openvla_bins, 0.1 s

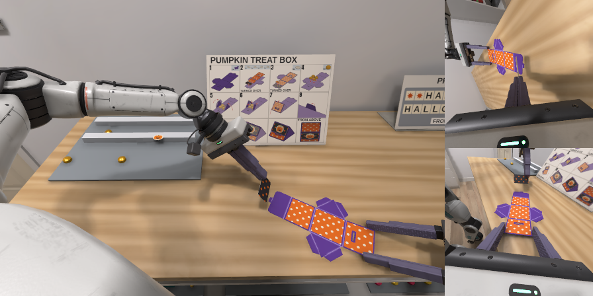R 345 215 475, -73 9 68, 51 -59 63, 75. L 104 70 554, 68 65 33, -67 36 65, 0. Base. Head 31 43. Camera 499, 0 -73 -68

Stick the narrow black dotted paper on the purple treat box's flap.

128 128 128 128 128 128 140 141 134 127 127 136 136 0 128 128 128 128 128
